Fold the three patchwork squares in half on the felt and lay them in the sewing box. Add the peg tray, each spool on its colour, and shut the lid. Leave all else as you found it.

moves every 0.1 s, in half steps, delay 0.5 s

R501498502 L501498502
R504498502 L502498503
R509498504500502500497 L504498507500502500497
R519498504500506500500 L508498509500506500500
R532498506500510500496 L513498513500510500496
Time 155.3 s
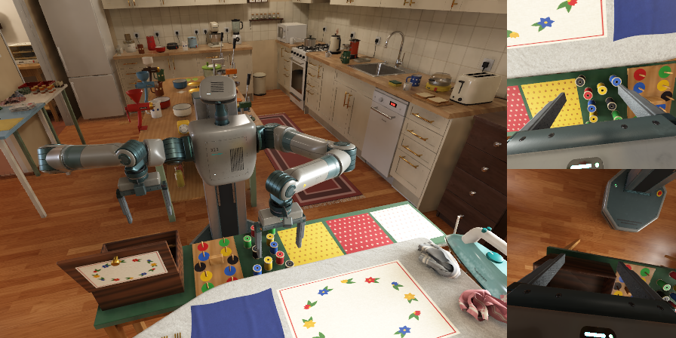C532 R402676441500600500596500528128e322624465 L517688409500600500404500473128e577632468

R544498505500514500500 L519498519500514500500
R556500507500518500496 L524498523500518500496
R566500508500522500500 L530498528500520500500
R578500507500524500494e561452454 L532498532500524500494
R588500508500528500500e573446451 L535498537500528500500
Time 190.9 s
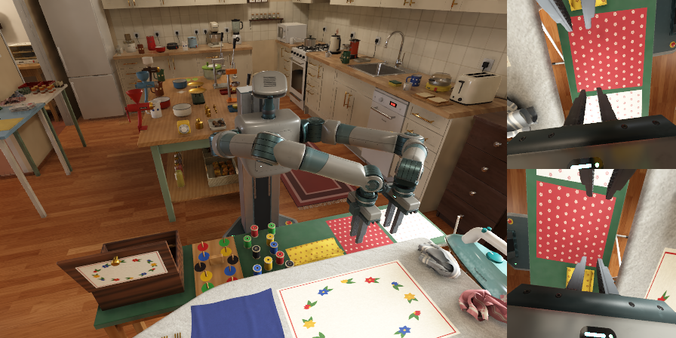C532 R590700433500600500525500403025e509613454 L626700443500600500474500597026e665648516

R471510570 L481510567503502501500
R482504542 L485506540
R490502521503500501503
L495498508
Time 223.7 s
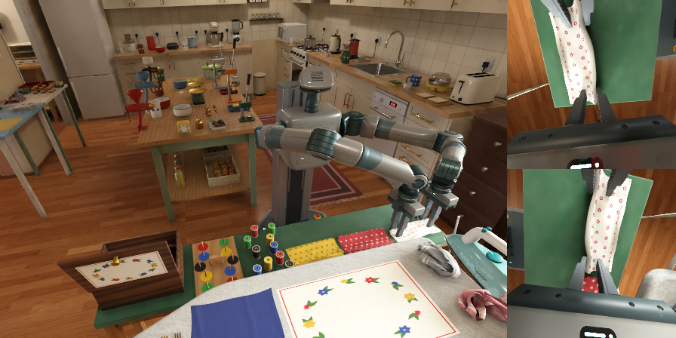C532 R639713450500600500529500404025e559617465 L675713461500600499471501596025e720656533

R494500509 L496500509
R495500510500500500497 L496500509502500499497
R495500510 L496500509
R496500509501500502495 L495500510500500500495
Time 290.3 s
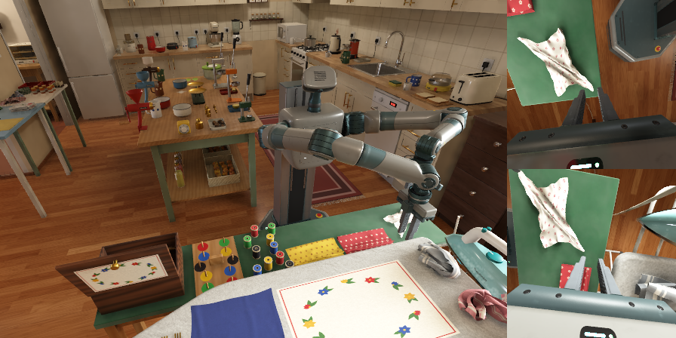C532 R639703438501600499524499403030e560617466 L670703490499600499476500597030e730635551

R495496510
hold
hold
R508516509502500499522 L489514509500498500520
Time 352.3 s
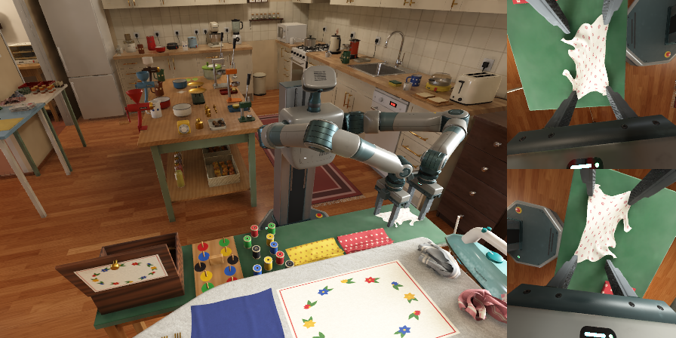C532 R634713469500600502537502407068e556610467 L670713477499600499469500595070e725634542

R497482502
R497476502500500500489
R502480506500494500500
R504490510497486499490
R508496512497480499500
R507500515497478499500
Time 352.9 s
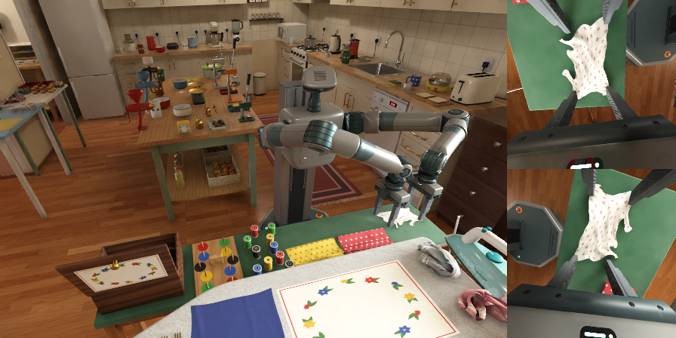C532 R634713469500600502537502407068e556610467 L670713477499600499469500595070e725634542

R505500511497484499500
R502500506e507500503
Re507500503
hold
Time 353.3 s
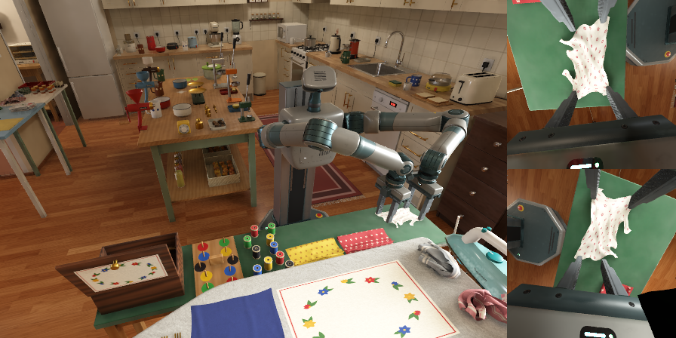C532 R634710470500600502541502409046e555609467 L670713477499600499469500595070e725634542

hold
R498504501 L498504504
R499508503
R500516504
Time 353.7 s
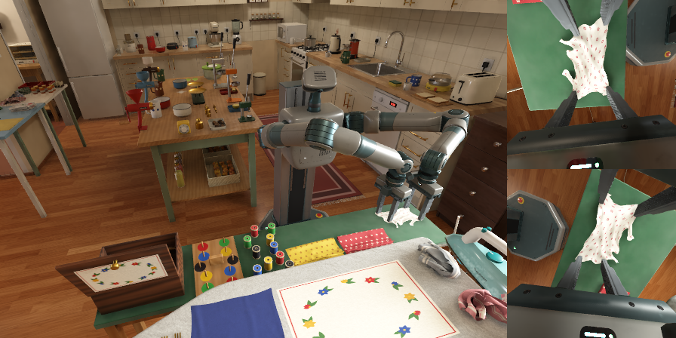C532 R635710471500600500548500412046e556609468 L670713477499600499469500595070e725634542

R502520506
R500520504500498500500
R500516504
R500514504
hold
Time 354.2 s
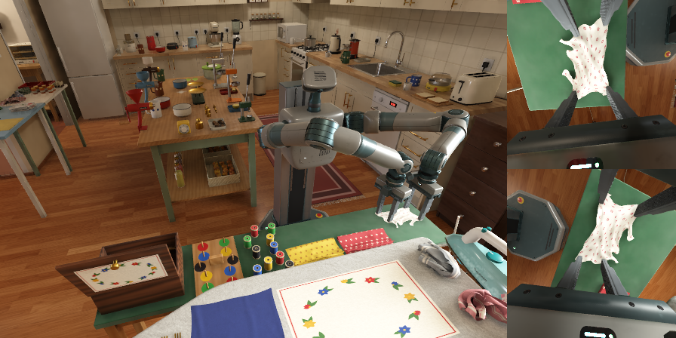C532 R635711471500600500548500412046e557608468 L670713477499600499469500595070e725634542

hold
R498514504
R498514504500502500505
R497514502500504500500
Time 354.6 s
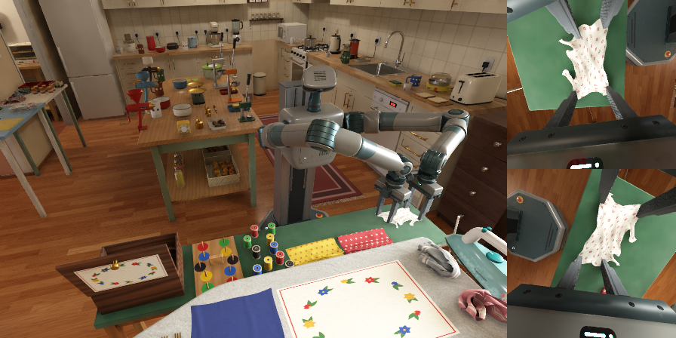C532 R635713471500600500549500413046e558610468 L670713477499600499469500595070e725634542

R496514500500506500507
R493514497500508500500 L499506503
R492514495500508500507
R491514494500510500500 L499508503
R490514492500510500506
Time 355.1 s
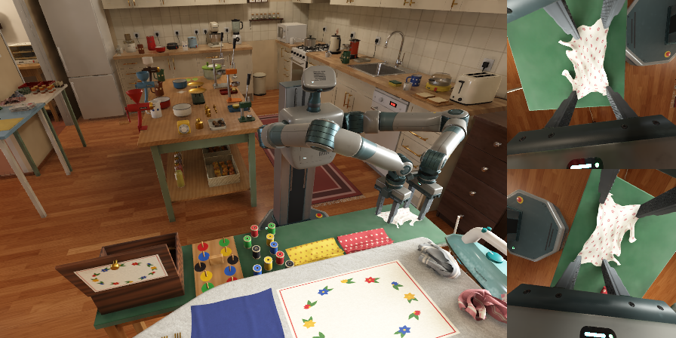C532 R636713471500600500549500413050e558610468 L670713477499600499469500595071e725634542

R490514492501510502500 L499510503
R489514493501510502505
R487514491499510503500
R489514490499510503500 L499512503
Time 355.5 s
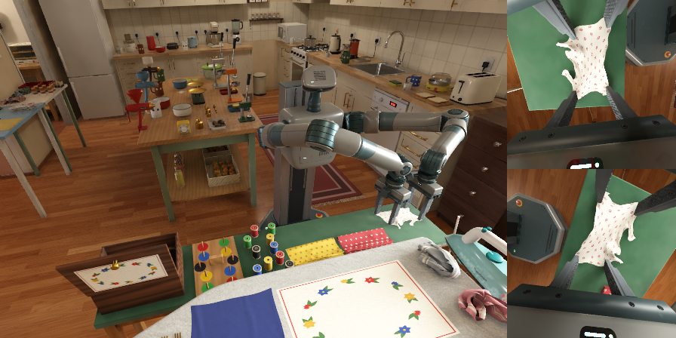C532 R635713471501600501545500411062e557610467 L670713477499600499469500595070e725634542

R489514490
R490514492499506503500
hold
hold
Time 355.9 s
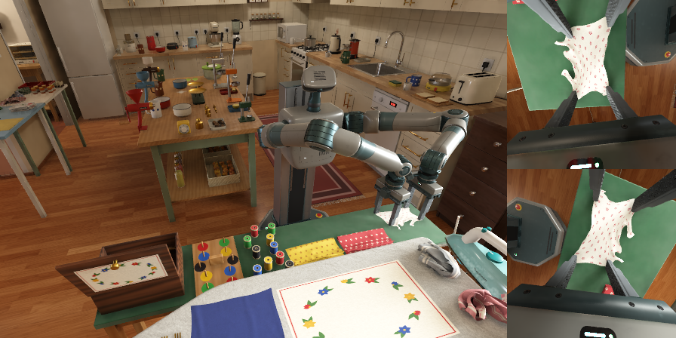C532 R635713471501600501541500409071e557610467 L670713477499600499469500595070e725634542

hold
R491514494499502503503 L499512503500500500503
R490514492499502503505 L499512503500500500504
L500512504
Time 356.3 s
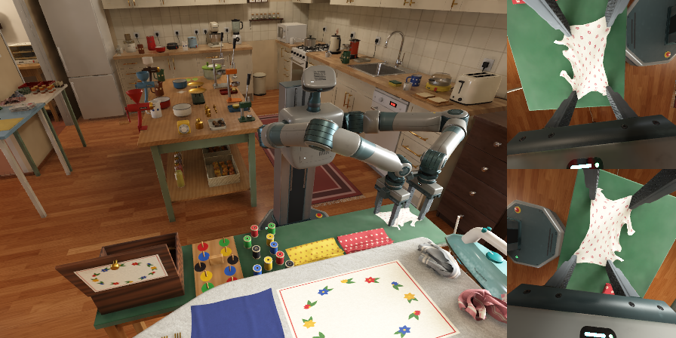C532 R635713470501600501538500407072e556610467 L670713477499600499469500595070e725634542

R489514493501502502505 L502512503499500498504
hold
R489514493499502503506 L503512505501500497505
R487514491499504503500 L506512506
R487514491499504503507 L506512506500500500504
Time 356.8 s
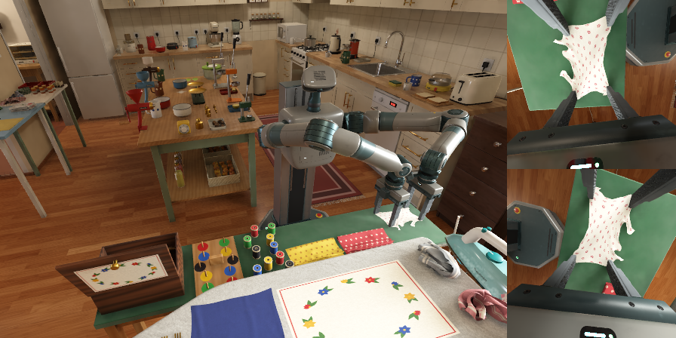C532 R635713470501600501537500407076e556610467 L670713477499600500469500595073e725634541

R485514491499504503500 L509512506
R485514491499504503506 L509512506499502498505
R485514491
R486514492499504503505 L508512505499502498504
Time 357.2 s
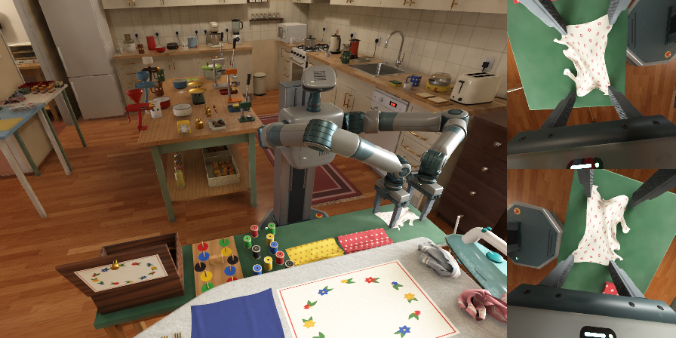C532 R634713469501600501536500407084e556610467 L670713477499600499469500595081e725634541

R485514491 L510512505
R486514492499504503504 L510512505499500498504
R486514492 L510512505
R488514489499504503503 L510512501
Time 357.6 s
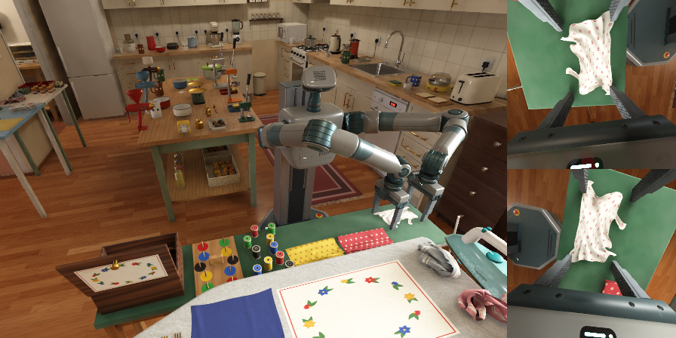C532 R633713468501600501534501406096e555610466 L671713477498600500468499595088e725635542

hold
R489514490 L510512501
hold
L508512502501500497503
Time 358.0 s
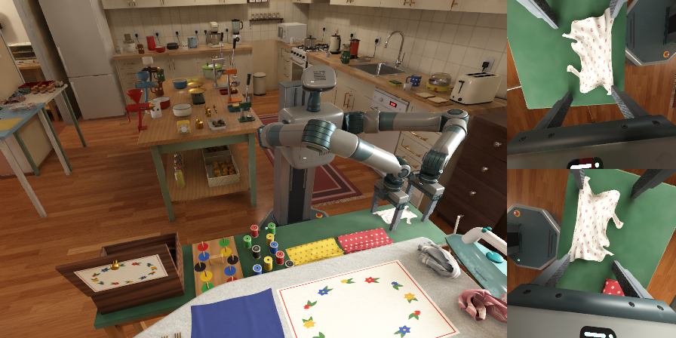C532 R632713468501600501532501405105e554610466 L671713478498600500469500595095e726635543

L508512502
hold
hold
L506512501499500498500
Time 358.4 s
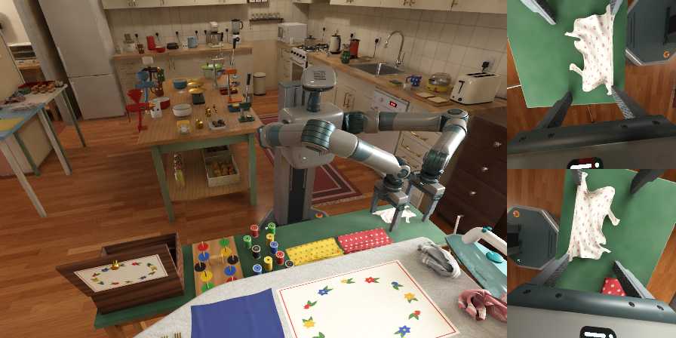C532 R632713467501600501531501405108e554610466 L672713478498600500469499595096e726635543

hold
hold
hold
hold
